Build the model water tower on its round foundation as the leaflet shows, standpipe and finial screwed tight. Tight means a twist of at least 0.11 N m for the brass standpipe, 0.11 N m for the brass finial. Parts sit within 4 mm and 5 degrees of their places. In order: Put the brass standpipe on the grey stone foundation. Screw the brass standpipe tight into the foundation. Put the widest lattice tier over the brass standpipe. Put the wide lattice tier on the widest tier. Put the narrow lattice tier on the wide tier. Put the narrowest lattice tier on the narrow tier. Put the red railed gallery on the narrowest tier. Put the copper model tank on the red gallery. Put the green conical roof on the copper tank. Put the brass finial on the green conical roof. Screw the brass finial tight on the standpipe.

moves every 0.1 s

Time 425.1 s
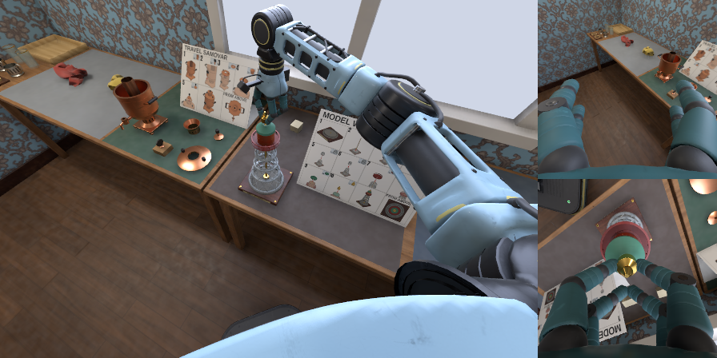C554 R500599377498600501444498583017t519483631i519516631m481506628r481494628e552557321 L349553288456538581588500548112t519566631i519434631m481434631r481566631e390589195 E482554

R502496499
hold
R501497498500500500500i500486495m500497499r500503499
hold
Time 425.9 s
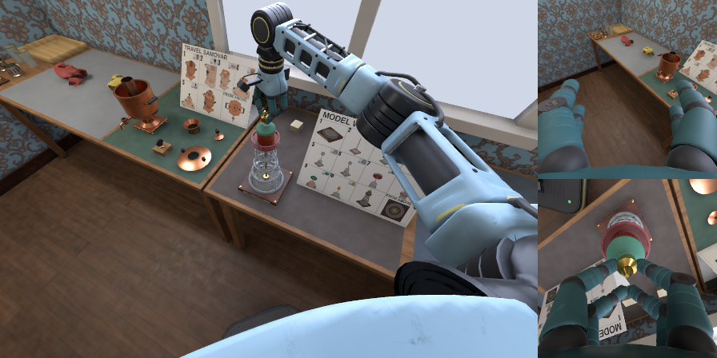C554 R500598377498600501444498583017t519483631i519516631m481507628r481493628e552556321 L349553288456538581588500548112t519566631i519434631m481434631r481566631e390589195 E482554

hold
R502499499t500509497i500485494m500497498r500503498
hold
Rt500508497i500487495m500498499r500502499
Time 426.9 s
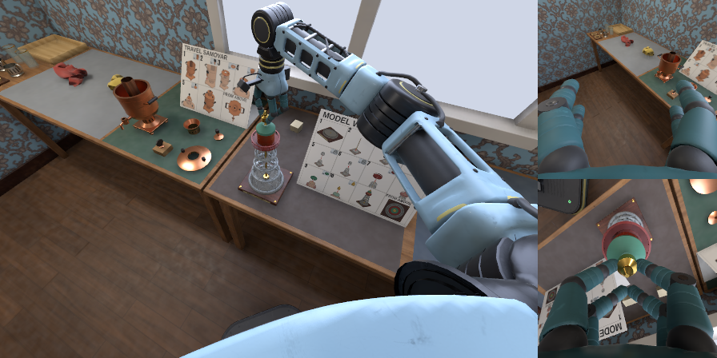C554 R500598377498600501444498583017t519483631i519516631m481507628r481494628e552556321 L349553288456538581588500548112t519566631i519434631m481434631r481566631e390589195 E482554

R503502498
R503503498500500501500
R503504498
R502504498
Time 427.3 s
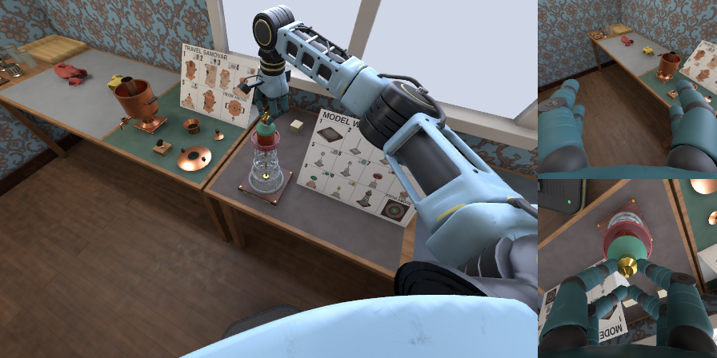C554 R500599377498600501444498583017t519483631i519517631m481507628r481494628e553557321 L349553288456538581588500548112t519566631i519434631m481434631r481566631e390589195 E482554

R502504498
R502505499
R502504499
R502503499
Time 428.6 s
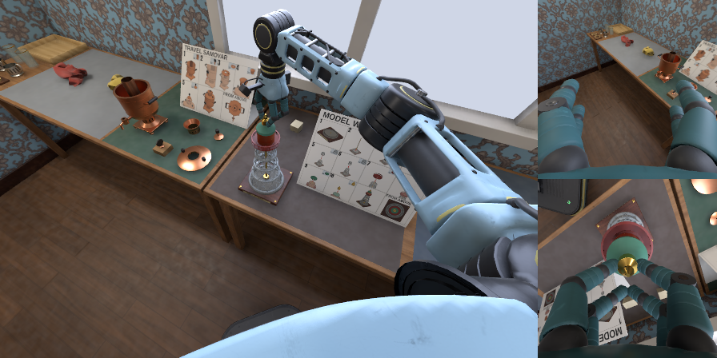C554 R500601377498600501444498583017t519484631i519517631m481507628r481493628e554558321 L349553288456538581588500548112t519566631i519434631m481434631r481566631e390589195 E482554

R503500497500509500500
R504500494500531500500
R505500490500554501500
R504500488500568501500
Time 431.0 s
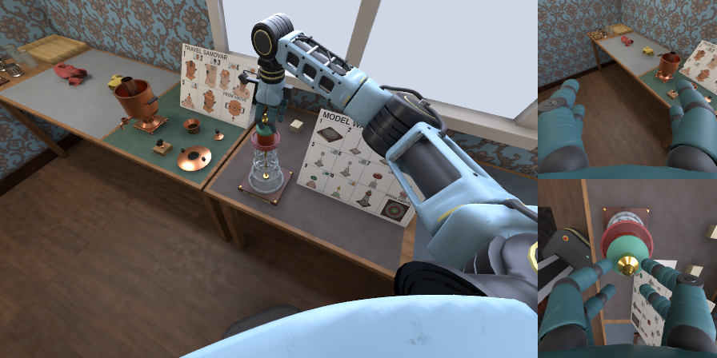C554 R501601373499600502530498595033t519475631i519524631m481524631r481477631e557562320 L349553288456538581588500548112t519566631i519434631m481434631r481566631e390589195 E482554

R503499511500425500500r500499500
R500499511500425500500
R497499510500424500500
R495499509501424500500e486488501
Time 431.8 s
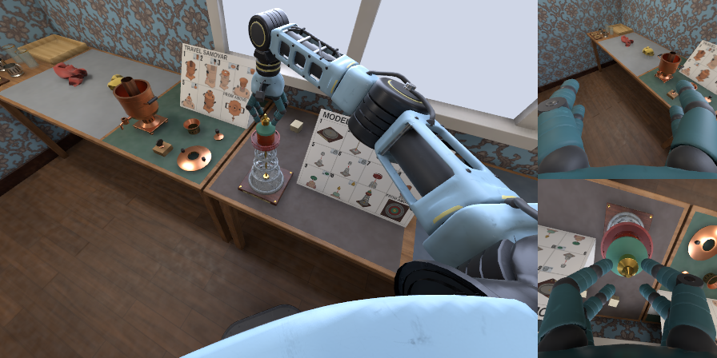C554 R497601379498600499401498511033t519475631i519524631m481524631r481476631e548556320 L349553288456538581588500548112t519566631i519434631m481434631r481566631e390589195 E482554

R489499498500425500500
R490499495501425500500
R491499493501425500500
R493500491501425500500
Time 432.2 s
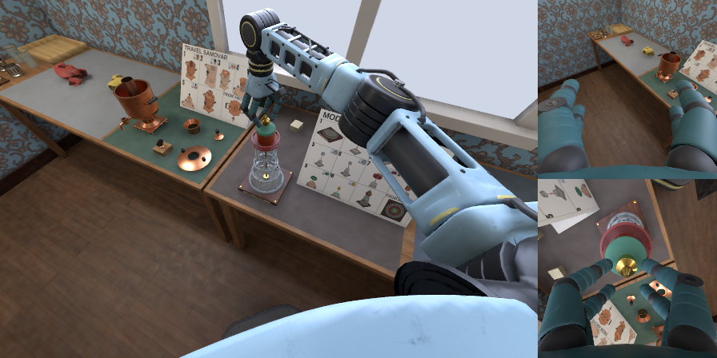C554 R493601377499600498429498430033t519475631i519524631m481524631r481476631e543554320 L349553288456538581588500548112t519566631i519434631m481434631r481566631e390589195 E482554

R495500489500425500500
R497500488500425500500
R499499487500425500500e510499500
R502499487500425500500e513498501
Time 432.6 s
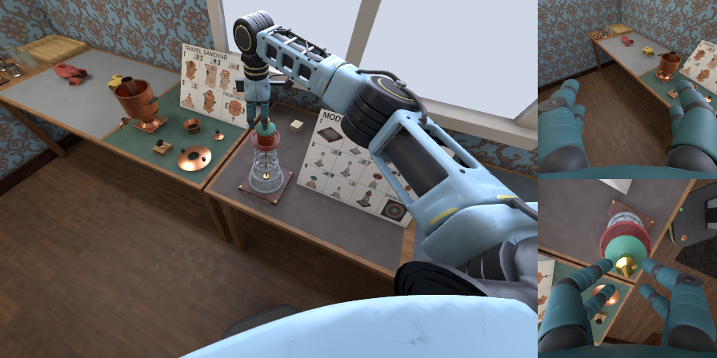C554 R492601374501600498509498400033t519475631i519524631m481524631r481476631e545555320 L349553288456538581588500548112t519566631i519434631m481434631r481566631e390589195 E482554

R504499488500434500500
R504500492500456500500
hold
hold
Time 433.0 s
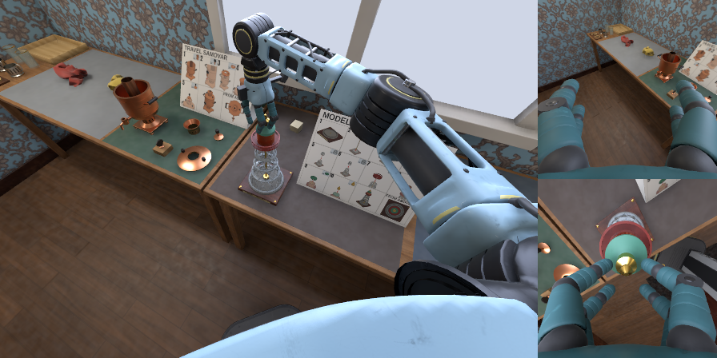C554 R492601371502600499555499416033t519475631i519524631m481524631r481476631e548554321 L349553288456538581588500548112t519566631i519434631m481434631r481566631e390589195 E482554

hold
hold
Rt500504500i500496500m500497500r500503500
Rt500510500i500495500m500495500r500510500
Rt500507500i500495500r500507500
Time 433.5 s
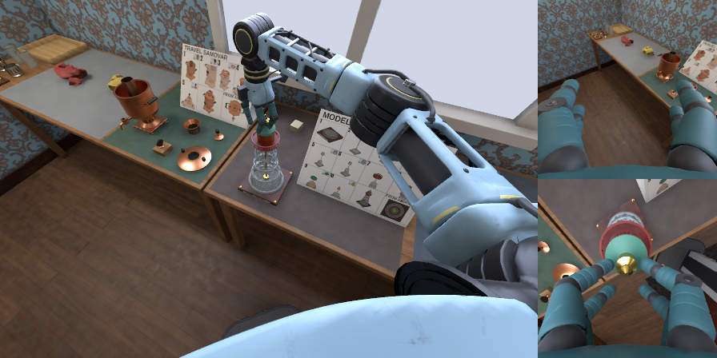C554 R492601371502600499555498417027t519479631i519522631m481522631r481478631e548554321 L349553288456538581588500548112t519566631i519434631m481434631r481566631e390589195 E482554

Rt500505500i500495500m500495500
Rt500499500i500495500m500495500r500504500
Rt500499500i500495500m500495500
Rt500507498i500491497m500492497r500509497
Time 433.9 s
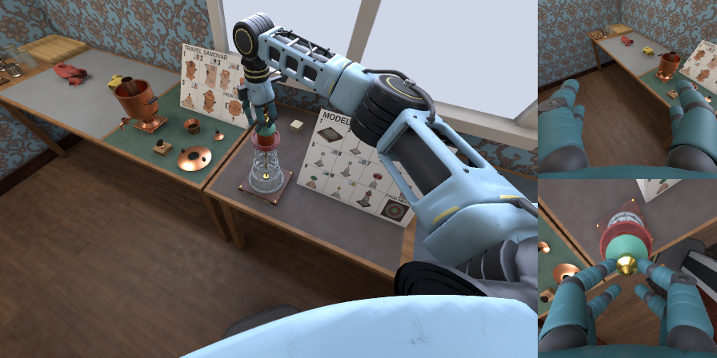C554 R492601371502600499555498416021t519481632i519518632m481516631r481485631e548554321 L349553288456538581588500548112t519566631i519434631m481434631r481566631e390589195 E482554

Rt500516494i500481492m500482492r500518492
R502500499500501500500t500521491i500475487m500477488r500523487
R500499502500519500500t500518493i500478489m500484492r500516492
R499499505500543500500t500516494i500478490m500489495r500511495
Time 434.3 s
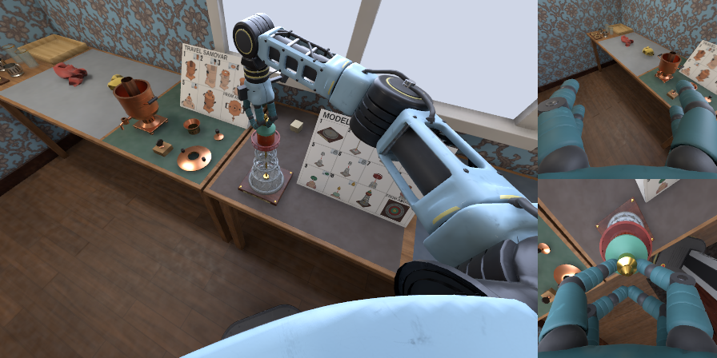C554 R492601372502600499551498414016t519483631i519516631m481506627r481495626e548554320 L349553288456538581588500548112t519566631i519434631m481434631r481566631e390589194 E482554

R499499508500562500500i500480491m500491496r500509496
R501499510500571500500t500514495i500480491m500492496
R504499510501574500500i500482492m500493497r500508497
R507499509501575500500t500513495m500494497r500507497
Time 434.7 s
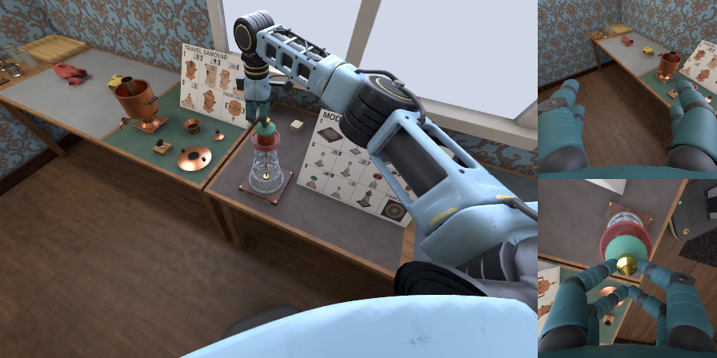C554 R492601375501600498477498403017t519483631i519516631m481507627r481495627e544554320 L349553288456538581588500548112t519566631i519434631m481434631r481566631e390589194 E482554

R509499508501574500500t500512496i500483493r500506497e497497500
R511499507500574500500i500484493m500495498r500505497
R512499505500574500500i500485494r500505498
R514499502500575500500t500511496m500496498r500504498
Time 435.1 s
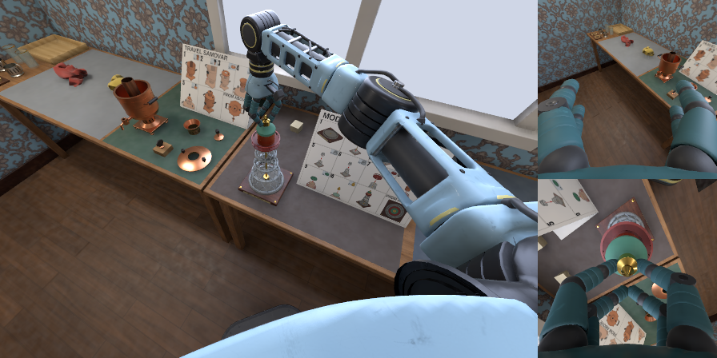C554 R494602378499600498411498455017t518484631i519517631m481507628r481495627e544555320 L349554288456538581588500548112t519566631i519434631m481434631r481566631e391589194 E482554

R514499499500575500500
R514499497500574500500i500485494r500504498e516505502
R513499494500574500500t500510497m500497498
R512499492500574500500
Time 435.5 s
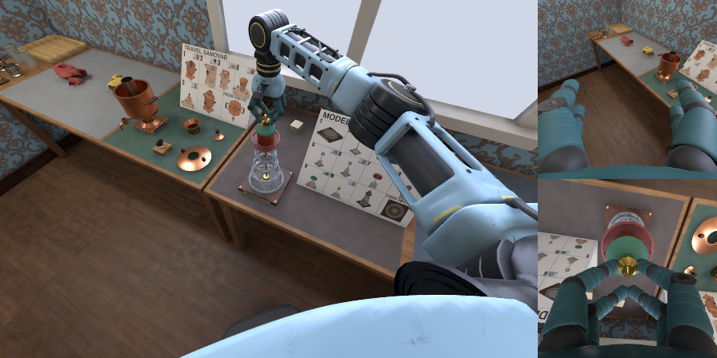C554 R498601378498600500408498540017t518484631i519517631m481507628r481495627e549556320 L349553288456538581588500548112t519566631i519434631m481434631r481566631e390589194 E482554

R510499490500575500500
R508499489500575500500m500496499r500503499
R506499487500574500500t501509497i499485495m500497499
R504500487500574501500e509507500
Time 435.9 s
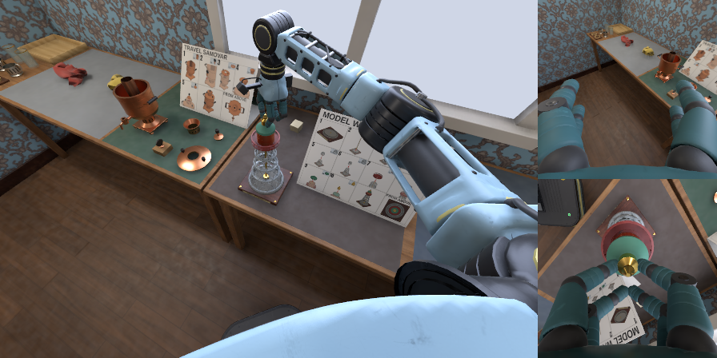C554 R501601375499600501472498596017t518484631i519517631m481508628r481495628e554560320 L349553288456538581588500548112t519566631i519434631m481434631r481566631e390589195 E482554

R501500487500574501500t501508497i499486495m500498499r500502499
R498500487500575500500i499487495r500501499
R496499488500575500500t500507498m500499500
R494499490500575500500i499488496
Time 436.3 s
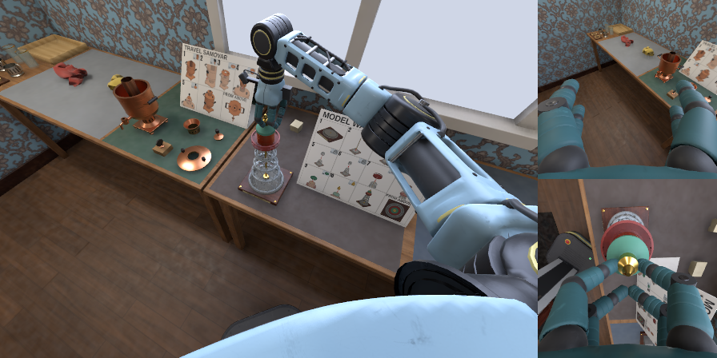C554 R500601371500600502555498583017t519484631i519517631m481508628r481494628e556562320 L349553288456538581588500548112t519566631i519434631m481434631r481566631e390589195 E482554

R492500492500574501500e490506499
R491500494500574500500i499488495e487503499
R490500496500574500500e484502499
R490499499500573500500t500506498i499490497r500501500e482500499
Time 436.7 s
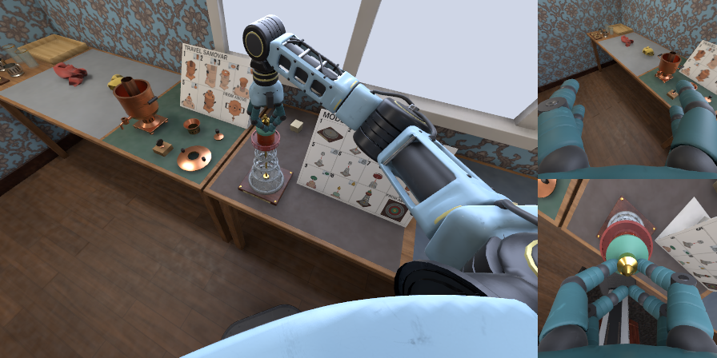C554 R497601369502600501599498511017t519483631i519517631m481508628r481494627e552564320 L349553288456538581588500548112t519566631i519434631m481434631r481566631e390589195 E482554

R493499499500554500500t500503499i500496499m500499500r500501500e486500499
R497499499500528500500t500499500i500501500m500501500r500499500
R504500498500491500500t500497500i500503500m500503500r500497500
R509500498500459500500t500496500i500505500m500505500r500495500
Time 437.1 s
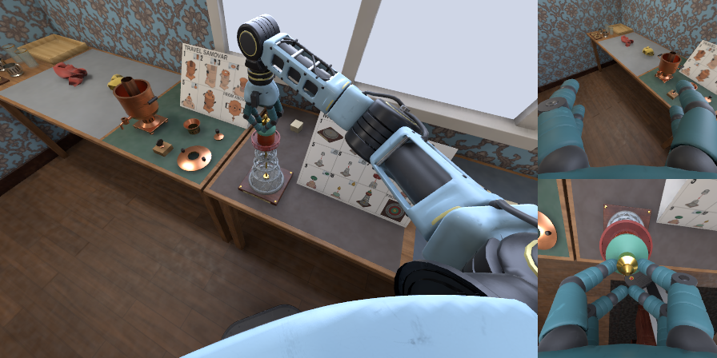C554 R495601369502600500595498470021t519481632i519518631m481509628r481493628e550564319 L349553288456538581588500548112t519566631i519434631m481434631r481566631e390589195 E482554

R512500499500437500500t500492500i500508500m500511502r500488502
R514500500500428500500t500493499i500505500m500512502r500487502
R513499503500426501500t500497500m500511503r500488503
R512499505500425501500r500492502
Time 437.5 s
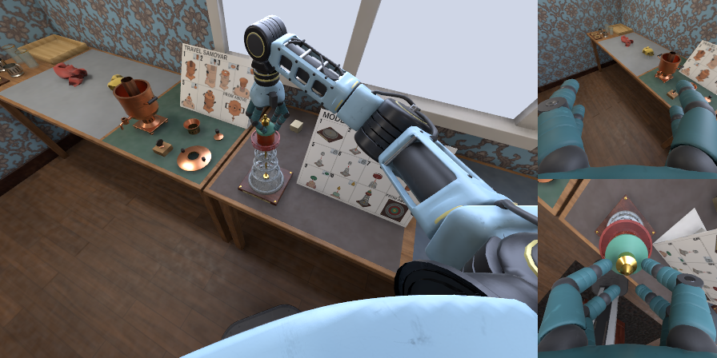C554 R499601370501600501589498545034t519474631i519524631m481520630r481481630e554564320 L349553288456538581588500548112t519566631i519434631m481434631r481566631e390589195 E482554

R510499508500425500500m500504501r500495501e507490502
R508499509500425500500t500501500e503489502
R506499511500425500500e498489502
R503499511500425500500m500501500e494489502
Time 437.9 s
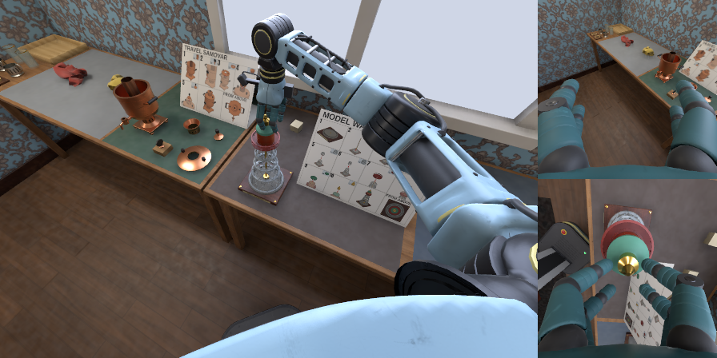C554 R501601373500600502522498598033t519475631i519525631m481524631r481476631e556561320 L349553288456538581588500548112t519566631i519434631m481434631r481566631e390589195 E482554

R500499511500425501500
R498500510500425500500
R495499509500424500500
R493500508500424500500
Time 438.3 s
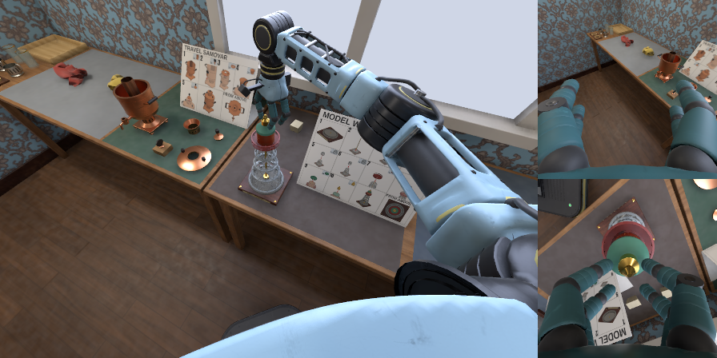C554 R500601377498600500438499579033t519476631i519525631m481524631r481476631e552558321 L349553288456538581588500548112t519566631i519434631m481434631r481566631e390589195 E482554

R491499506500425500500
R490500503500425500500
R490499501500425501500
R489499498500424501500
